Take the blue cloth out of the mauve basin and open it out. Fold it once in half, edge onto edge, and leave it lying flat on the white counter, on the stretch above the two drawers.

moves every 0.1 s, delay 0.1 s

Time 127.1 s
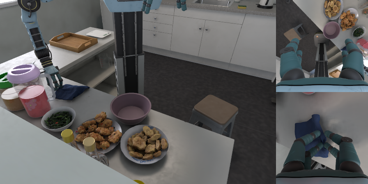C537 R377662481532587462423548543009t519489631i519514631m481512630r481497631e374540488 L522536420500600500404500473112t519566631i519434631m481434631r481566631e570494479

R500500501503500503500m500508501r500479500
R501501501505499504500i500504500m500509502r500477500
R501501501505499505500r500479501
R500501501506499505500m500502501r500495501
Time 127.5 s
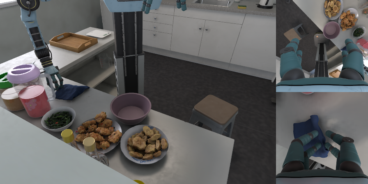C537 R377662481530589465422544544018t519483631i519517631m481517631r481485630e374539488 L522536420500600500404500473112t519566631i519434631m481434631r481566631e570494479

R499501502506499505500m500499500r500503501
R497501503506499506500
R493501505506499508500r500504500
R488500507507500509500
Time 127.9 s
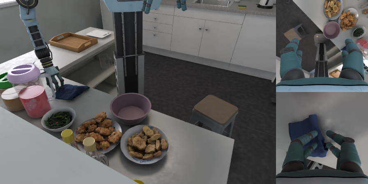C537 R376663481525593472419536546020t519482631i519518631m481519632r481480631e373536488 L522536420500600500404500473112t519566631i519434631m481434631r481566631e570494479

R484499509507500510500
R484497510507500510500
R485494510507499510500
R489487510507499509500
